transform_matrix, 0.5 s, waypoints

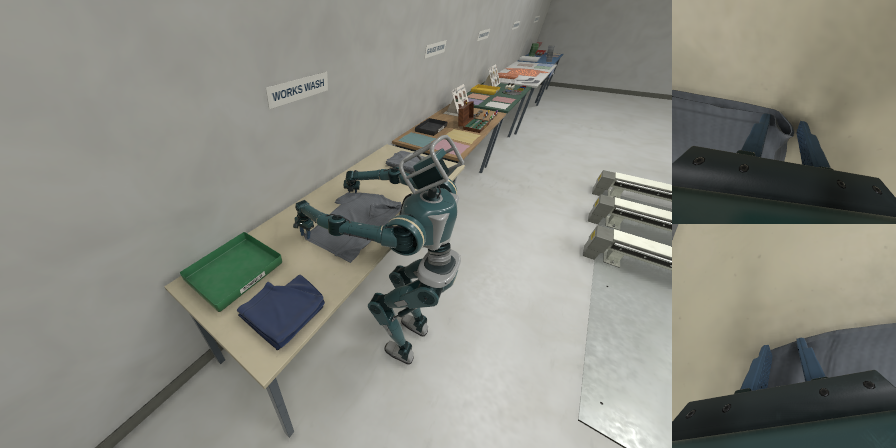R 676 -335 21, 20 -46 -86, -91 -41 1, 36. L 640 228 15, -1 0 -100, 100 -3 -1, 39. Base. Camera -269 1129 1110, 47 -62 -62, -81 -59 -2
right matrix: 0.360 -0.911 0.201 0.676 -0.784 -0.413 -0.464 -0.335 0.506 0.010 -0.862 0.021; gripper: 0.036
left matrix: 0.035 0.999 -0.005 0.640 0.999 -0.035 0.003 0.228 0.003 -0.005 -1.000 0.015; gripper: 0.039
base: 0.000 0.000 0.000

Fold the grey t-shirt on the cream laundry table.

right matrix: 0.367 -0.907 0.206 0.677 -0.780 -0.421 -0.463 -0.339 0.506 0.010 -0.862 0.014; gripper: 0.027
left matrix: 0.043 0.999 -0.005 0.639 0.999 -0.043 0.004 0.227 0.004 -0.005 -1.000 0.009; gripper: 0.032
